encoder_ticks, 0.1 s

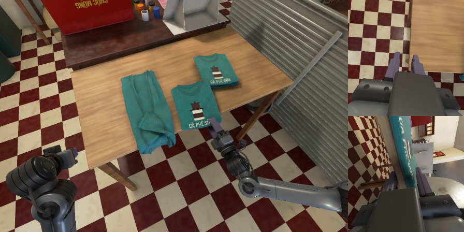R joints -5 53 -51 106 57 -7 -50, 487 -340 791, 100 -4 0, 0 0 100, 44. L joints 14 7 -13 118 28 -96 -20, 556 223 882, 57 -2 -82, -10 -99 -5, 28. Torso joints 327. Base. Head -25 58. Camera 223 -29 1446, 48 -22 -85, -42 -91 0
1986,2653,1471,3251,2697,1966,1482,44,2206,2129,1899,3385,2368,958,1824,28,327,0,0,2048,1764,2707

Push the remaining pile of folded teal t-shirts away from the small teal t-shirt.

1980,2654,1470,3256,2702,1968,1480,44,2205,2129,1899,3386,2368,958,1824,28,327,0,0,2048,1763,2707
